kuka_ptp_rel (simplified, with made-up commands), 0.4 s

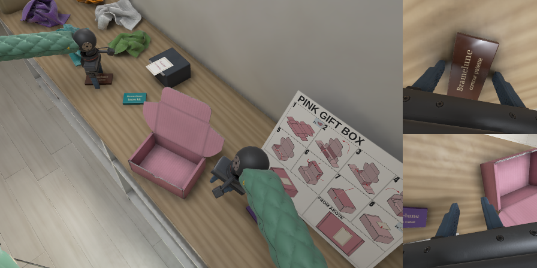R joints 98 61 -112 113 -75 60 -144, 688 -269 147, -5 37 -93, -14 92 37, 40. L joints 64 58 -78 86 -103 79 -22, 820 495 13, 0 0 -100, -75 -66 0, 86. Torso joints 796. Base. Camera 310 -502 1037, 45 36 -82, 63 -78 0

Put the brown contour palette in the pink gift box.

L: PTP_REL {A1 -0.05, A2 0.07, A3 0.01, A4 0.07, A5 0.08, A6 0.01, A7 -0.01}
L: GRIP(56.6)
